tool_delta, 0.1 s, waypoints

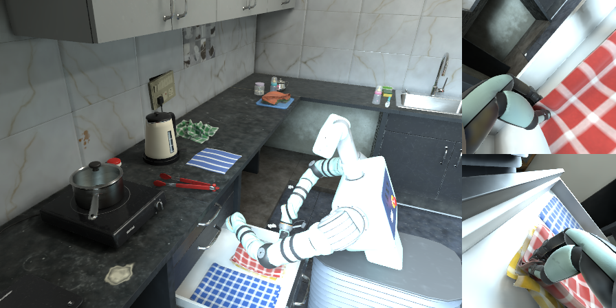R 268 1121 1196, 0 100 0, -41 0 -91, 1, tips 11 34 103, 18 45 104, 4 49 105. L 95 1112 1274, 0 100 0, -41 0 -91, 0, tips 14 -34 103, 17 -46 105, 3 -46 104. Base. Camera 1597, 1 45 89, 100 -2 0

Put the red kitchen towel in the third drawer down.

R501497500500500501499t502503498i499500499m500499499 L499498500500501501500t500497498i500502499m500499500 B500500500
